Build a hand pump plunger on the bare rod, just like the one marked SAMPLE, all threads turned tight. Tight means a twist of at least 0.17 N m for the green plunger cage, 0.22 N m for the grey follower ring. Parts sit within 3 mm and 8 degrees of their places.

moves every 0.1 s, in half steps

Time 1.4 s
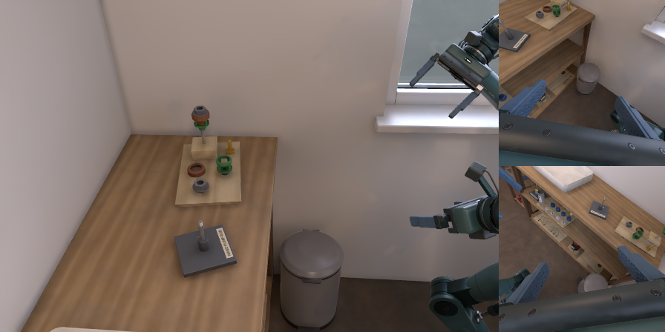C537 R601632489430563467435462566110e653643565 L587659420463563569591508541110e607673325

hold
B503501502
B511503506
B522507511
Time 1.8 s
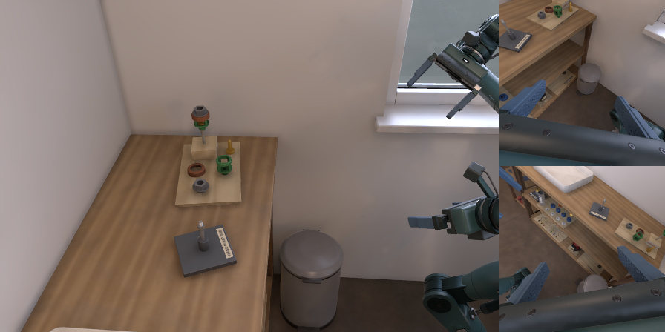C537 R598632488430563466434462565110e650643565 L585658419462563568590509542110e606673324

B533510516
B543513521
B551516526
B557519530
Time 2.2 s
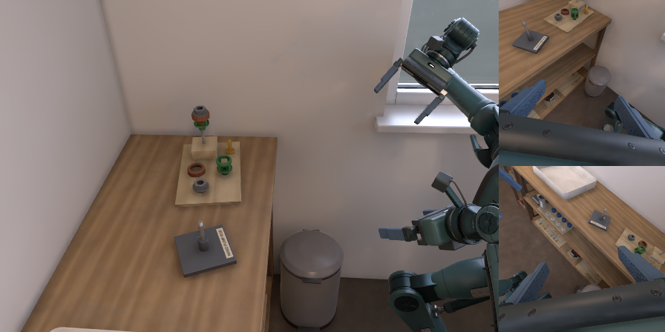C537 R575632482433563462430462560110e625643562 L566659412458563565587509548110e595673319

B561520532
B564521533
B565521533
B563521532
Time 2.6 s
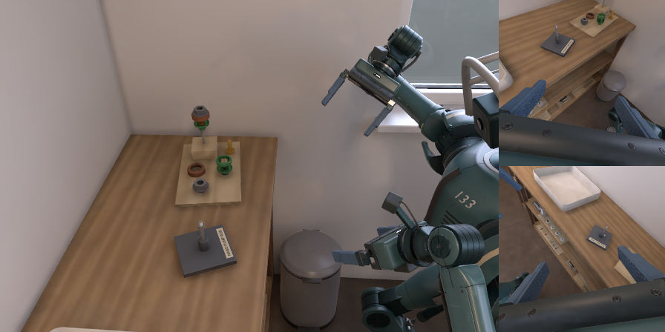C537 R542632469437564455424462553110e585643554 L541659399452563561582508556110e579673310

B560519531
B555518529
B548515525
B540513521
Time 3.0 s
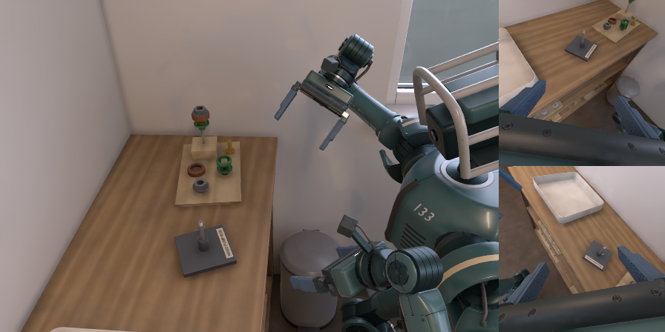C537 R517632456441564451420462547110e551643544 L521659386447563557578508563110e565673300

B530509515
B519506510
B508502504
hold
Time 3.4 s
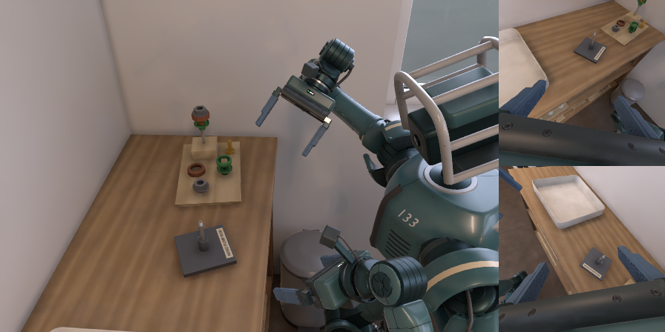C537 R509632452442564449419462545110e538643540 L515659382446563556576508564110e560673296

hold
hold
hold
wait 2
R500498500 L500498500
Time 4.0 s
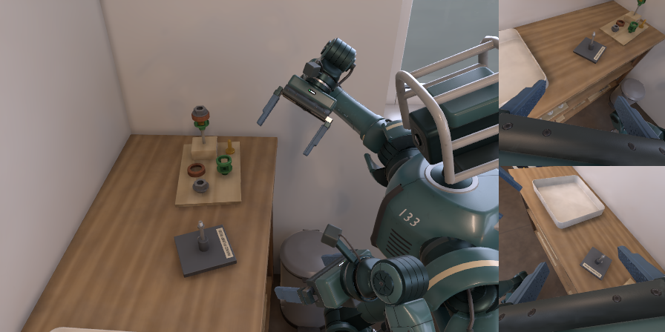C537 R510632452442563449419462545110e538643540 L515659382446563556576509564110e561673296

R500490500e500490500 L500490500e500490500
R500478500e500478500 L500480500e500478500
R500468500e500466500 L500468500e501466498
R500458500e498460499 L500458500e497460500
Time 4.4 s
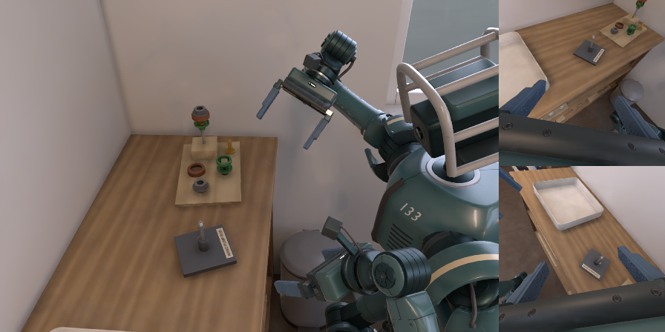C537 R509627452442563449419462545110e538639540 L515653382446563556576509564110e560669296

R500448500e498454496 L500448500e489454504
R500452500e498456496 L500452500e489458504
R500460500e498460499 L500458500e496462502
R501460498e500460500 L500460500e503458500
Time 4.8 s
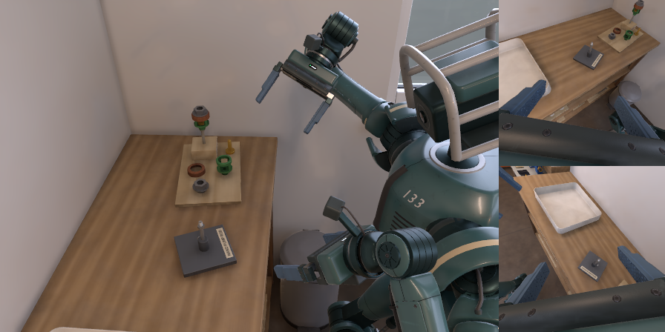C537 R509617452442563449419462545110e538630539 L515643382446563556576508564110e559660297

R501462498e500460500 L500462500e501460498
R500464500e502462501 L500464500e500462500
R500464500e502464501 L500464500e500464500
R500466500e500466500 L500466500e501466498
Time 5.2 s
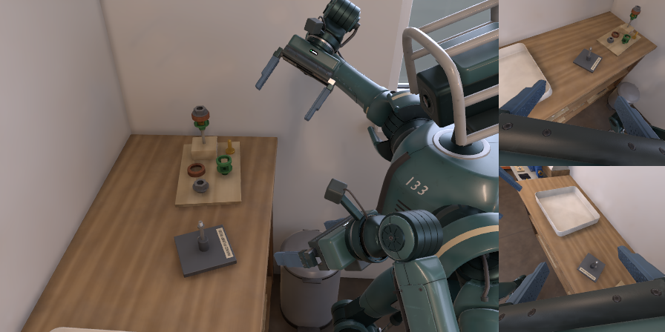C537 R510609452442563449419462545110e538622539 L515636382446563556576509564110e559652296

R500466500e500466500 L500466500e500466500
R500464500e500464500 L500464500e500464500
R500464500e500464500 L500464500e500464500
R500464500e500464500 L500464500e500464500
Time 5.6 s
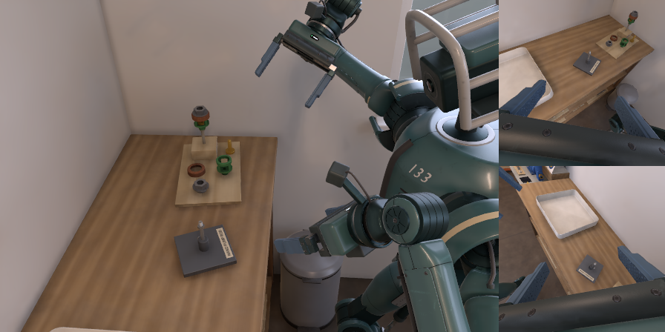C537 R510601452442563449419462545110e538614539 L515628382446563556576509564110e559644296

R500466500e499466502 L500466500e503464500
R500462500e499462502 L500462500e503462500
R500458500e500456500 L500456500e500456500
R500456500e500456500 L500456500e500456500
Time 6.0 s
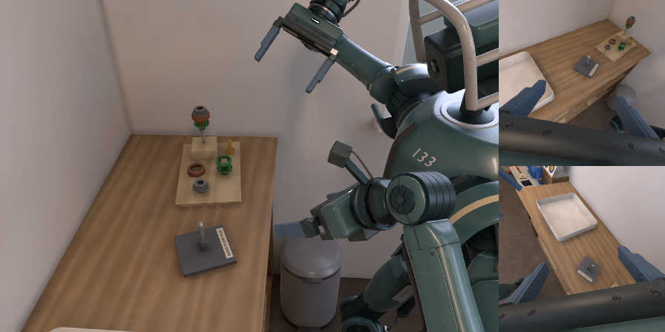C537 R510594452442563449419462545110e538606539 L515621382446563556576509564110e559636296

R500458500e500458500 L500458500e500456500
R500462500e502460501 L500462500e504458498
R500470500e502466504 L500470500e510464497
R500482500e502478504 L500484500e510476497
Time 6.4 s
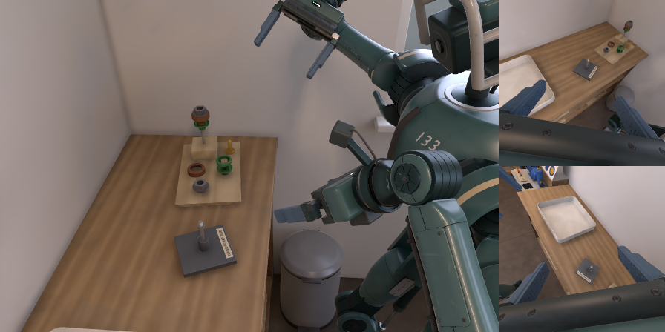C537 R510586452442563449419462545110e538598540 L515612382446563556576508564110e560627296

hold
L500500500
hold
hold
hold
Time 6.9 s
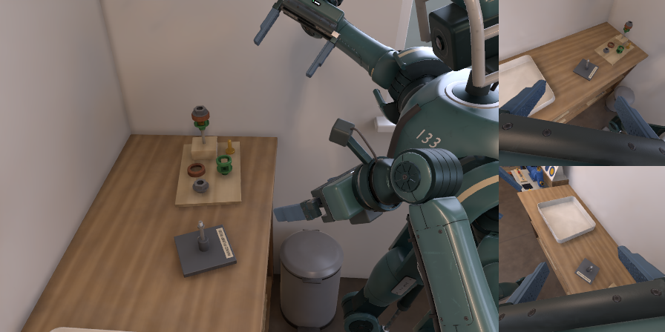C537 R510586452442563449419462545110e538597540 L515612382446563556576508564110e561626296

R492522517507494501464
R481548533517488501500
R473572553526482500500
R468586562530478501500
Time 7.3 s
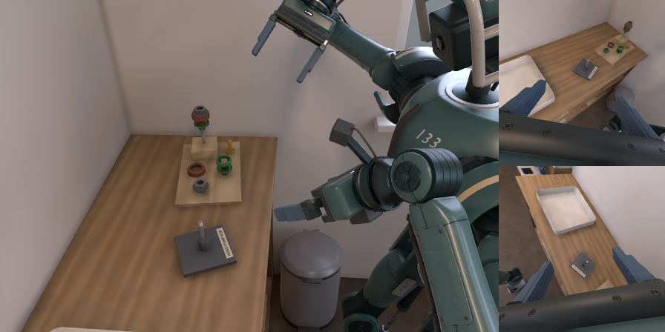C537 R506594458445569452416457534090e541603544 L515612382446563556576508564110e561626296

R466596568533474501500
R464600571534472499500
R463600572534470499500
R463600572534470499500
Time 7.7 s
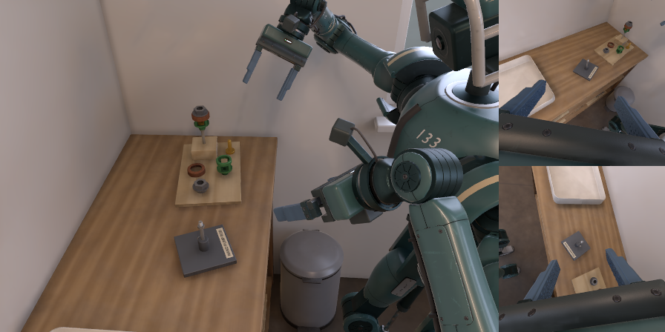C537 R498615473454579459412452506074e551614552 L515612382446563556576508564110e561626296

R464600574532470498500
R464598574531468497500e533516516
R463598572529466495500
R464598571529466495500
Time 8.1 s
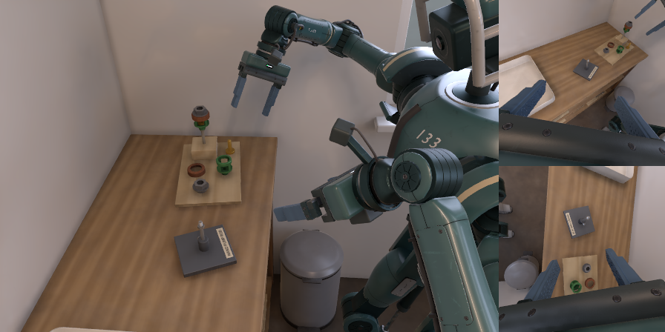C537 R490636488465588468413456475074e558619555 L515612382446563556576509564110e561626296

R465598572528466494500
R465596572526466493500
R464598574526466493500
R463598572525464492500
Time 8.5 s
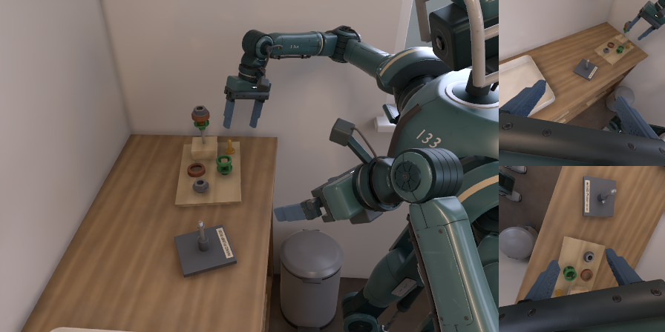C537 R483657504476595479421468447074e558623555 L515612382446563556576508564110e560626296

R464596571523464490500
R464596571522464489500
R464596571520462488500
R464596571520462488500
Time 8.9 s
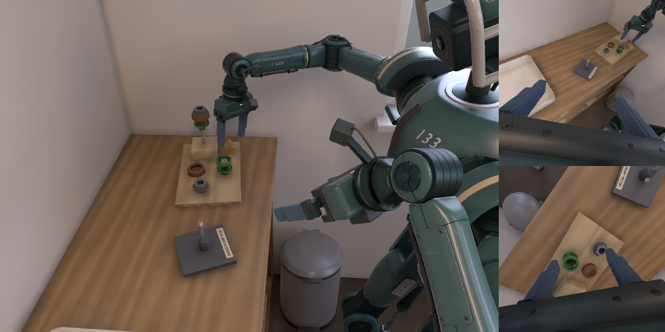C537 R475678519489599489437484424074e552628551 L515612382446563556576509564110e560626296

R466592568517464488500
R470586560516466490500
R479570542512474492500
R487548523508482493500
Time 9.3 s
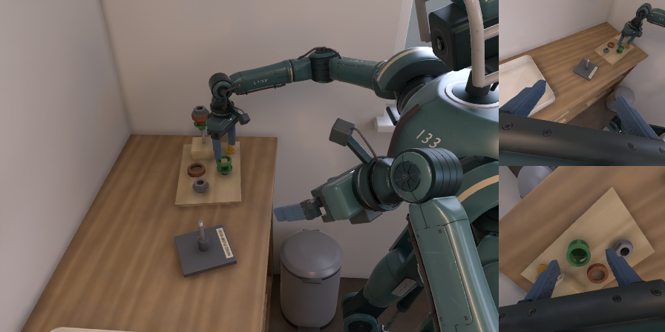C537 R469696532498600498456497410074e544634546 L515612382446563556576508564110e560626296

R493524509505490497500
hold
hold
R500498500
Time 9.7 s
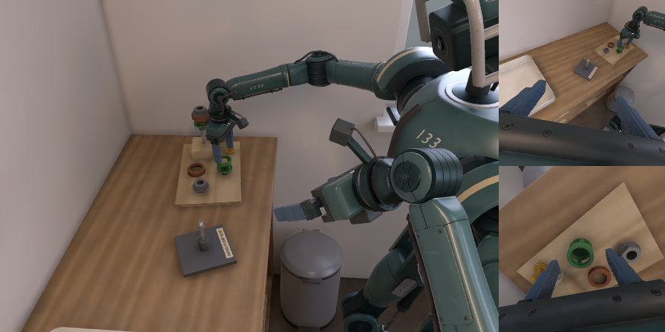C537 R468699533500600500460500408074e542635544 L515612382446563556576509564110e560626296

hold
hold
R496512505
R493524509
R494538508
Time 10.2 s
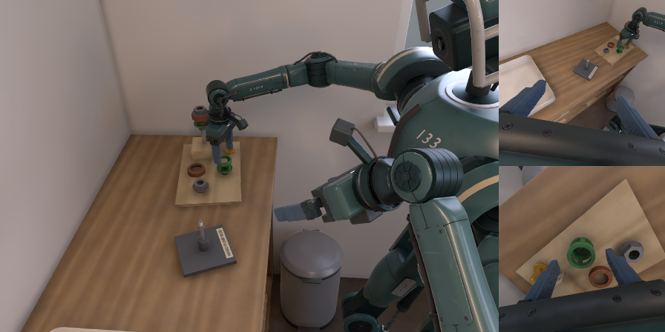C537 R467701534500600500460500408074e541636543 L515612382446563556576508564110e560626296

R499544504500500500490
R502548501
R500544500
R500536500
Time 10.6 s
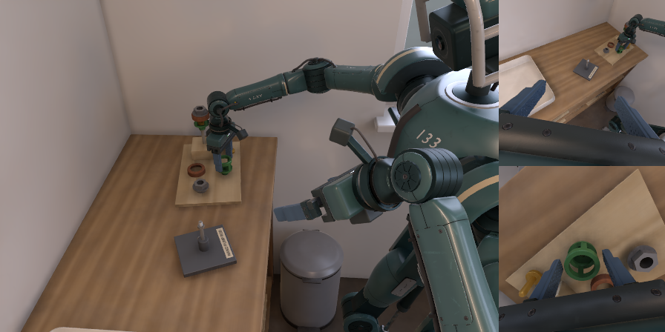C537 R467711534500600500460500408064e540639541 L515612382446563556576508564110e560626296

R500524500
R500514500
hold
hold
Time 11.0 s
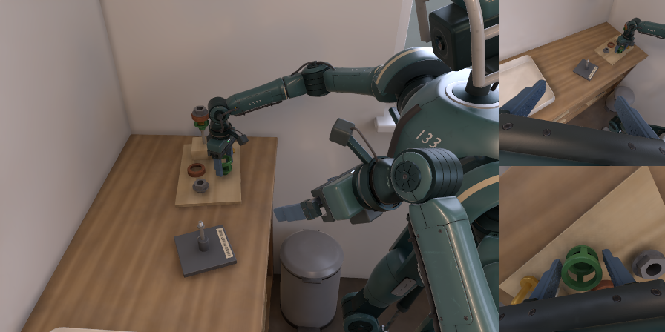C537 R467715534500600500460500408064e540641540 L515612382446563556576508564110e560626296

R500498500500500500477
hold
hold
hold
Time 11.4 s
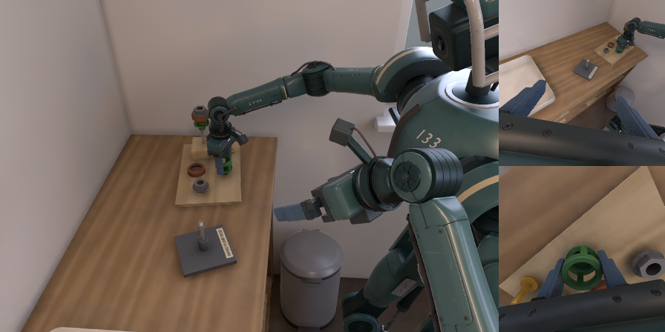C537 R467714534500600500460500408050e540641540 L515612382446563556576508564110e560626296

hold
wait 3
R500474500
R498448493
R489434466500492500500
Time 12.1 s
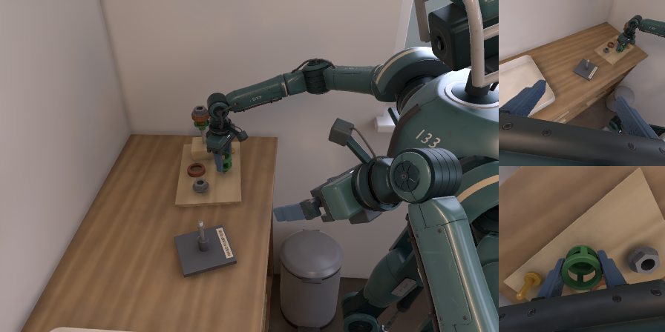C537 R467709534500600500460500408050e541639542 L515612382446563556576508564110e560626296

R482436432500484500500
R475450403500480500500
R471464389500478500500
R470472384498476499500
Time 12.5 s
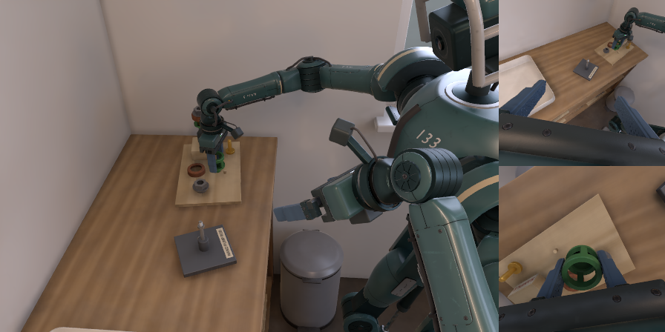C537 R462699516500600500473500404050e534637537 L515612382446563556576508564110e560626296

R470472384498476499500
R470472387500478500500
R469472385499478502500
R470474387499478502500
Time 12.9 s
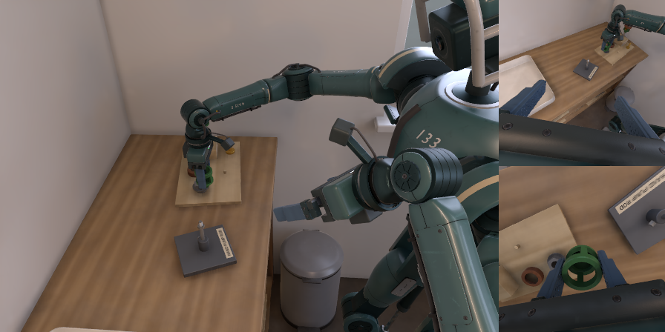C537 R456693492500600500489500401050e524636525 L515612382446563556576509564110e560626296

R470474387500478500500
R470472384500480500500
R472472385499482502500
R472472391499482502500
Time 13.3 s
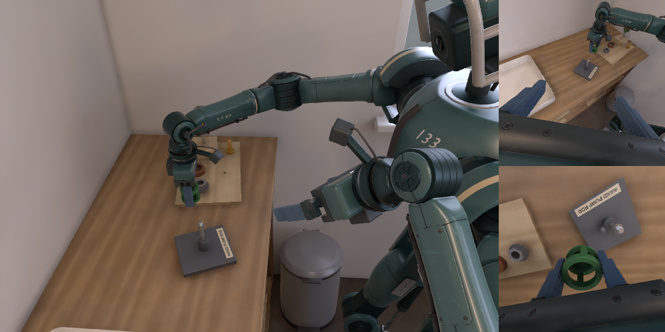C537 R450688467500600500504500400050e514633507 L515612382446563556576508565110e560626296

R475476400500484500500
R480480423
R487486446
R494492475
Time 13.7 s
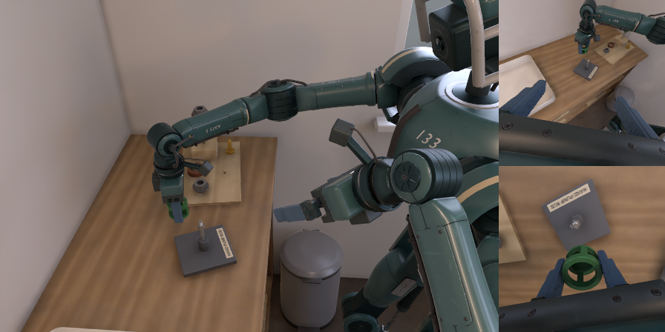C537 R445684451500600500511500401050e510630490 L515612382446563556576508564110e560626296

hold
hold
hold
R509502502
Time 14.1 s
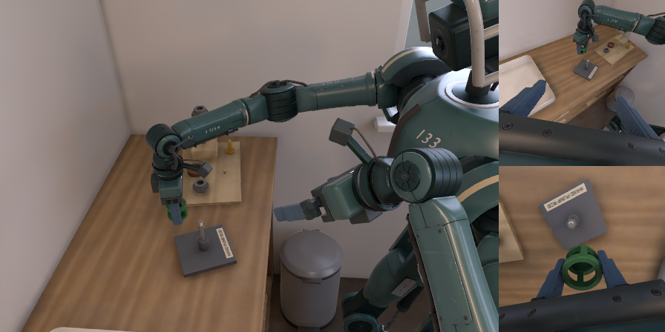C537 R445683450500600500511500401050e510629489 L515612382446563556576508564110e560626296

R519504505
R532506511
R541508512
R543510514
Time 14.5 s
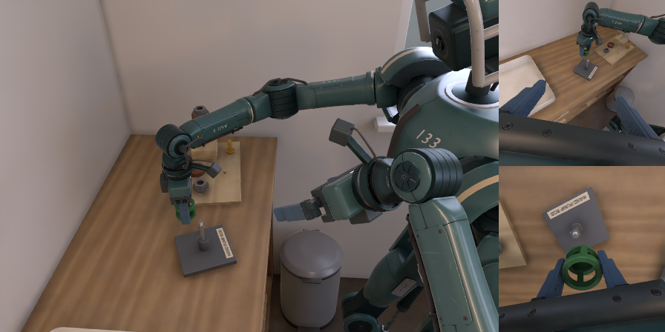C537 R451685451500600500511500401050e511632497 L515612382446563556576508564110e560626296

R538508510
R528510507
R515512504
R506516502
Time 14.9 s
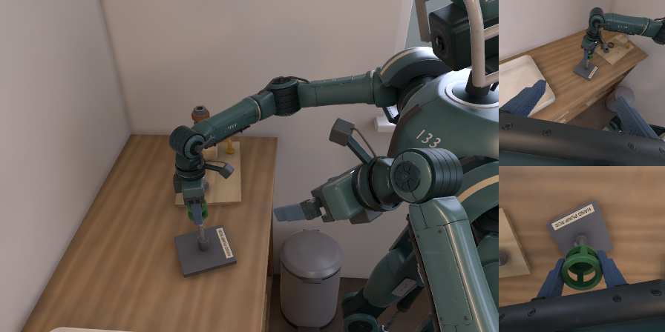C537 R457687453500600500511500401050e513634504 L515612382446563556576508564110e560626296

R502516501
R500516500
R500514500
hold
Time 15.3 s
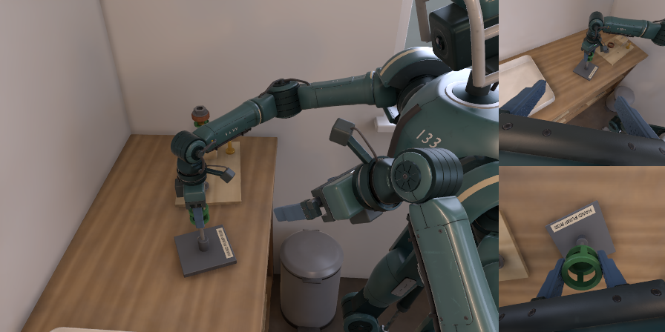C537 R458691453500600500511500401050e514636504 L515612382446563556576509564110e560626296

hold
hold
R500504500502530501500
R500500500502564501500
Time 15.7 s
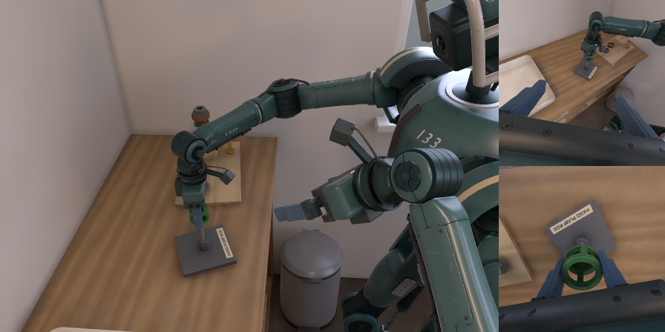C537 R458691453500600500497500400050e514636504 L515612382446563556576509564110e560626296

R500500500502592501500
R500500500502608501500
R500500500502616501500
R500500500503618500500
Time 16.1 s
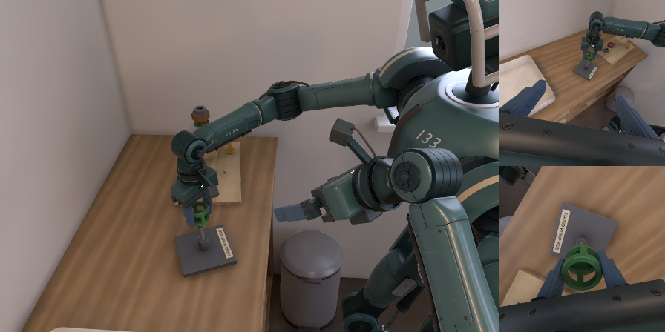C537 R458691453500600499427499431050e514637504 L515612382446563556576508564110e560626296

R500500500503616500500
R500500500503616500500
R500500500503616500500
R500500500503618500500
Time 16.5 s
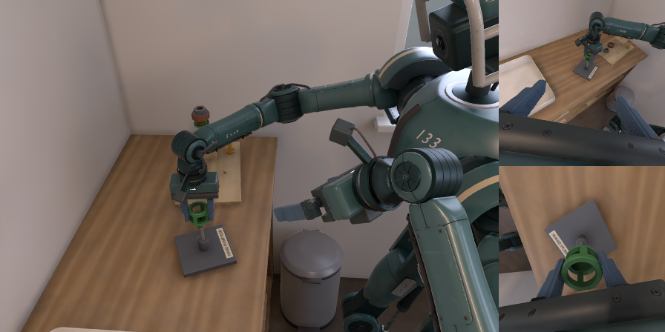C537 R458691453500600499400500509050e515639503 L515612382446563556576508564110e560626296

R500500500503618500500e503516490
R500500500503616500500
R500500500501618498500
R500500500501618498500
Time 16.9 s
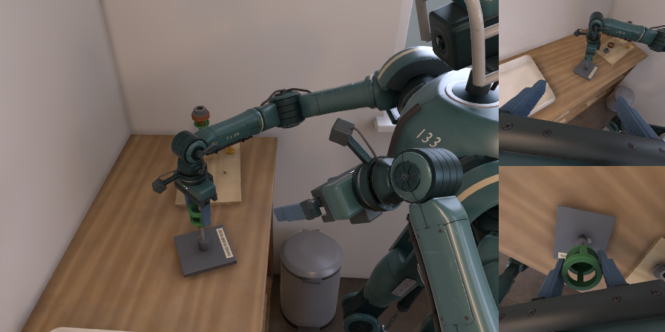C537 R457691453500600499442500581050e515642502 L515612382446563556576508564110e561626296

R500500500501616498500
R500500500501616498500
R502500501501618498500
R502500501501618498500e504520488
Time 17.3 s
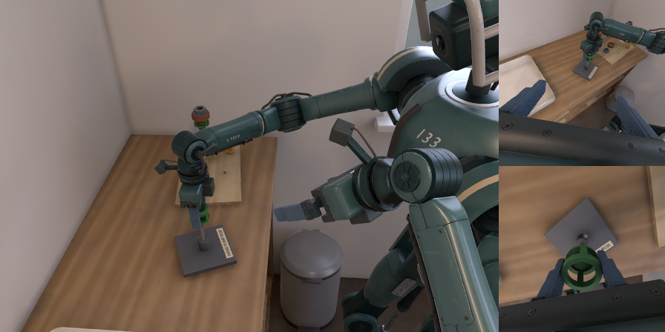C537 R457691453499600499523501597050e516645501 L515612382446563556576508564110e561626296

R500500500501616498500
R500500500501618498500
R500500500501616498500
R500500500501618498500
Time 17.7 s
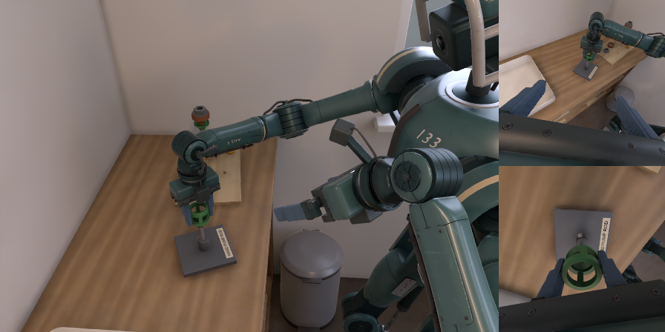C537 R457691453499600499588501547050e517649499 L515612382446563556576508564110e561626296

R500500500503616500500
R502500501503612500500
R500500500501590498500
R500502500501562498511
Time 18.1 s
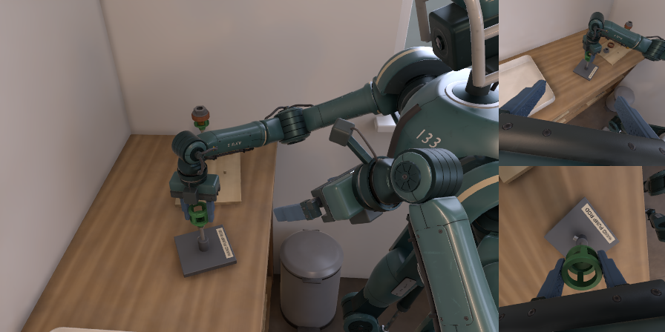C537 R458691453499600500597500477050e518652497 L515612382446563556576508564110e561626296

R500500500501532498500
hold
R500500500
hold
hold
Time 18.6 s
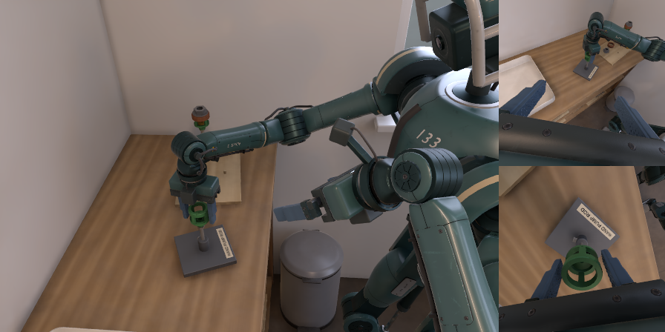C537 R458691453500600500595500469061e518652496 L515612382446563556576508564110e561626296

R500500500500468500500e502500501
R500500500500432500500
R500500500500404500500
R500500500500388500500
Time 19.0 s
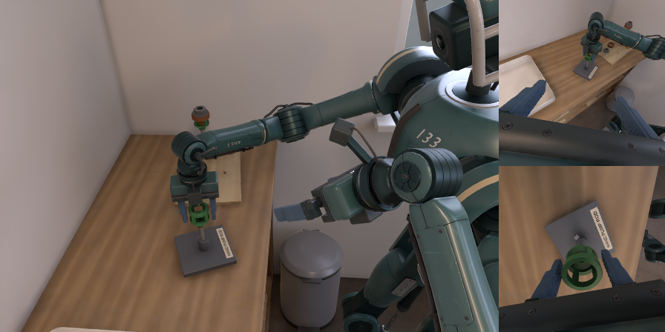C537 R458691453500600500598500521061e518651497 L515612382446563556576508564110e561626296

R500500500498380499500
R500500500498380499500
R500500500498380499500
R500500500500378500500e497488507
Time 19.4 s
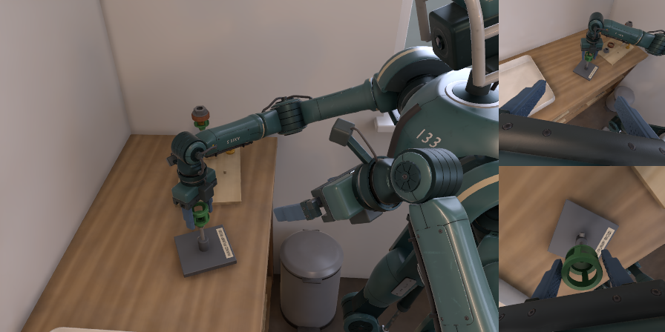C537 R458691453500600500546500589061e516647500 L515612382446563556576508564110e561626296

R500500500500378500500
R500500500498378499500
R499498502498378499500
R500500500498378499500
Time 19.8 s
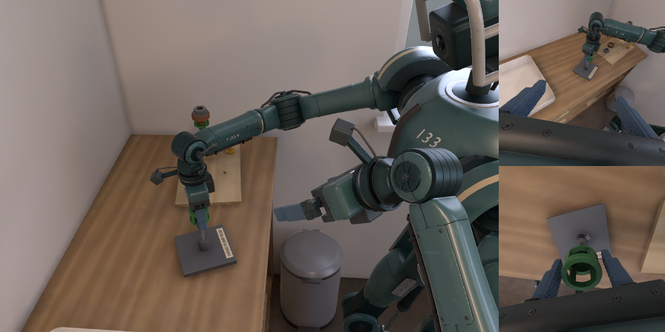C537 R458691453500600500460500592061e516643501 L515612382446563556576508564110e561626296

R500500500500378500500
R500500500500378500500
R500498500498378499500
R500500500498378499500e499492504
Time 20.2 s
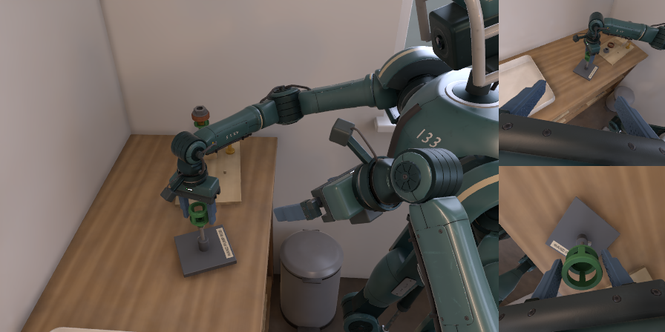C537 R458691453500600500404500527061e515640503 L515612382446563556576508564110e561626296

R500500500500378500500
R500500500500376500500
R500498500498378499500
R500500500498378499500
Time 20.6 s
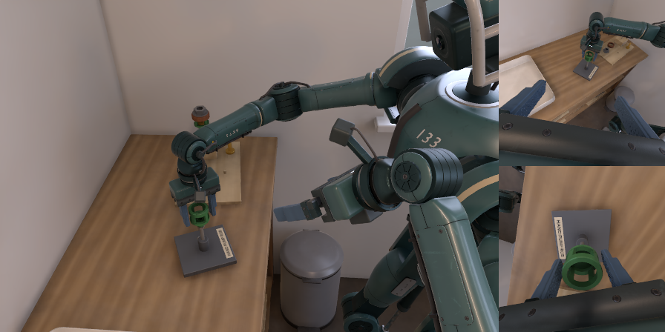C537 R458691453500600500419500442061e514638503 L515612382446563556576508564110e561626296

R500500500500378500500
R500500500500378500500
R500500500501378498500
R500500500500382497500e498498496
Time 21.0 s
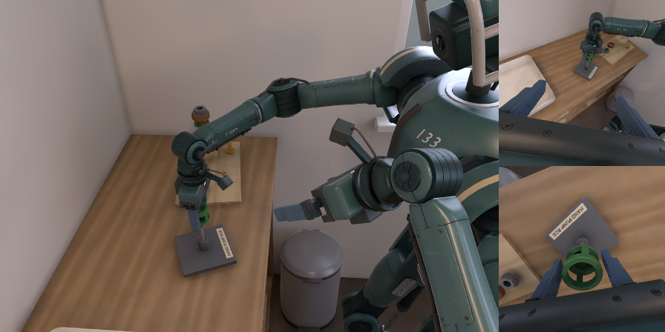C537 R458691453500600500493500400061e514635504 L515612382446563556576508564110e561626296

R498500499498406499500
R500502500500436500481
R500500500500466500500
R500498500500488500500
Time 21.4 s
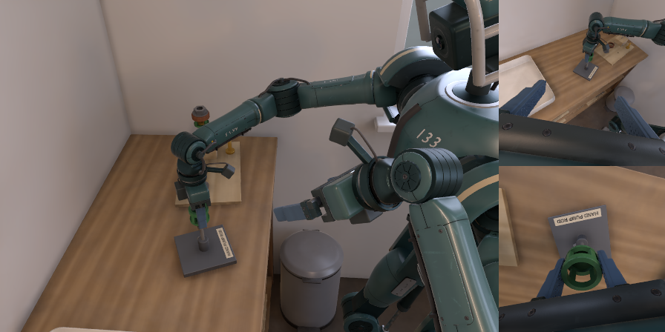C537 R458691453500600500533500406050e514635504 L515612382446563556576508564110e561626296

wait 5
R500498500
hold
hold
R500498500500532500500
R500498500502566501500
